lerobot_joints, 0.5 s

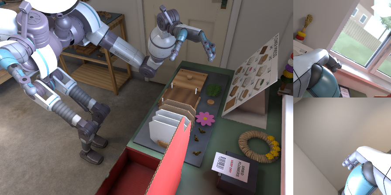R joints 50 135 4 139 -115 107 8, 507 -539 476, 74 -58 -34, -59 -80 11, 119, tips 21 -14 152, 30 130 154, 6 130 155. L joints 82 13 -14 116 41 -76 72, 800 -10 332, 22 -89 -39, -97 -18 -14, 119, tips 21 13 152, 30 -130 154, 6 -130 154. Torso joints 278. Base. Camera 955 -681 740, -35 65 -67, 91 42 -7
{"right_j1.pos": 50.3, "right_j2.pos": 134.8, "right_j3.pos": 4.0, "right_j4.pos": 139.4, "right_j5.pos": -115.5, "right_j6.pos": 107.3, "right_j7.pos": 7.6, "right_grip.pos": 100, "right_thumb_x.pos": 21.3, "right_thumb_y.pos": -13.6, "right_thumb_z.pos": 151.9, "right_index_x.pos": 30.0, "right_index_y.pos": 129.6, "right_index_z.pos": 153.6, "right_middle_x.pos": 5.7, "right_middle_y.pos": 130.2, "right_middle_z.pos": 154.5, "left_j1.pos": 82.0, "left_j2.pos": 13.2, "left_j3.pos": -14.2, "left_j4.pos": 116.3, "left_j5.pos": 40.9, "left_j6.pos": -76.1, "left_j7.pos": 71.8, "left_grip.pos": 100, "left_thumb_x.pos": 21.4, "left_thumb_y.pos": 13.5, "left_thumb_z.pos": 151.9, "left_index_x.pos": 29.9, "left_index_y.pos": -129.6, "left_index_z.pos": 153.6, "left_middle_x.pos": 5.8, "left_middle_y.pos": -130.1, "left_middle_z.pos": 154.5, "t1.pos": 277.6, "forward.pos": 0.0, "left.pos": 0.0, "turn_left.pos": 0.0}

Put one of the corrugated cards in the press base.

{"right_j1.pos": 49.7, "right_j2.pos": 135.0, "right_j3.pos": 4.4, "right_j4.pos": 139.3, "right_j5.pos": -115.3, "right_j6.pos": 107.4, "right_j7.pos": 7.8, "right_grip.pos": 100, "right_thumb_x.pos": 21.2, "right_thumb_y.pos": -13.5, "right_thumb_z.pos": 151.9, "right_index_x.pos": 30.0, "right_index_y.pos": 129.5, "right_index_z.pos": 153.6, "right_middle_x.pos": 5.7, "right_middle_y.pos": 130.2, "right_middle_z.pos": 154.5, "left_j1.pos": 81.9, "left_j2.pos": 13.3, "left_j3.pos": -14.1, "left_j4.pos": 116.2, "left_j5.pos": 41.1, "left_j6.pos": -76.0, "left_j7.pos": 71.7, "left_grip.pos": 100, "left_thumb_x.pos": 21.3, "left_thumb_y.pos": 13.5, "left_thumb_z.pos": 151.9, "left_index_x.pos": 29.9, "left_index_y.pos": -129.5, "left_index_z.pos": 153.6, "left_middle_x.pos": 5.8, "left_middle_y.pos": -130.1, "left_middle_z.pos": 154.5, "t1.pos": 277.5, "forward.pos": -35.8, "left.pos": -32.7, "turn_left.pos": -2.0}
